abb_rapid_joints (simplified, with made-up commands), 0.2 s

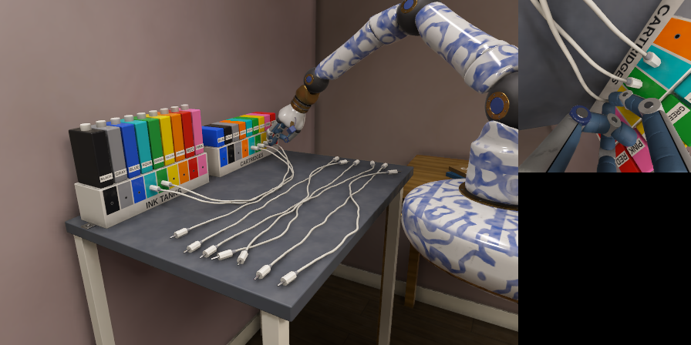R joints 41 54 31 78 -21 21 -14, 719 -208 54, 57 3 -82, 82 4 57, 19, tips 0 27 103, 9 10 146, -7 11 147. Torso joints 536. Base. Camera 36 803 352, 57 -76 -31, -81 -59 -4
MoveAbsJ [41.3,54.3,31.1,78.5,-20.8,21.0,-14.1], v10, fine, tool0;
g_MoveTo 19.4;
Set_thumb [0.0,27.3,103.1];
Set_index [8.5,9.6,145.9];
Set_middle [-7.3,10.6,146.7];
Set_torso [535.8];
Set_base [0.0,0.0,0.0];

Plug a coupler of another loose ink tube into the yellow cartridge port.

g_MoveTo 22.5;
Set_thumb [0.0,12.3,128.1];
Set_index [13.5,17.6,144.9];
Set_middle [-11.1,20.3,146.2];
Set_base [0.1,0.0,0.0];
